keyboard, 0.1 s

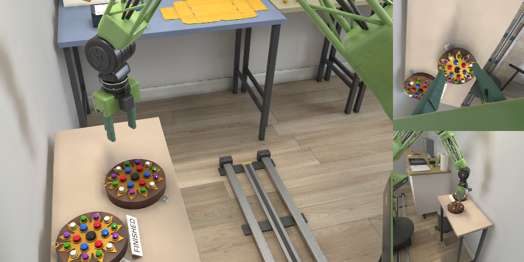R -195 686 853, 0 100 0, 65 0 76, 60. Camera 839, 0 63 78, 100 0 0

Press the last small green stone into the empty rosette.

esc
